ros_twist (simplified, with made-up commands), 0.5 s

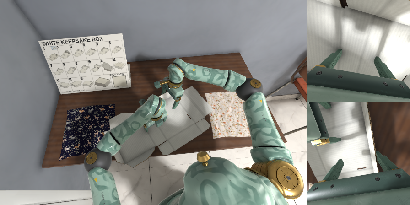R 613 -158 64, -5 19 -98, 100 6 -4, 94. L 540 -39 15, 2 0 -100, 7 -100 0, 96. Base. Camera 270 90 764, 45 -21 -87, -46 -89 -2

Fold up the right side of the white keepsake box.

right_twist: {linear: {x: -0.045, y: -0.006, z: -0.006}, angular: {x: 0.24, y: 0.02, z: -0.01}}
right_gripper: {position: 0.094}
left_twist: {linear: {x: 0.000, y: 0.000, z: 0.000}, angular: {x: 0.00, y: 0.00, z: 0.00}}
left_gripper: {position: 0.096}
cmd_vel: {linear: {x: 0.000, y: 0.000}, angular: {z: 0.000}}
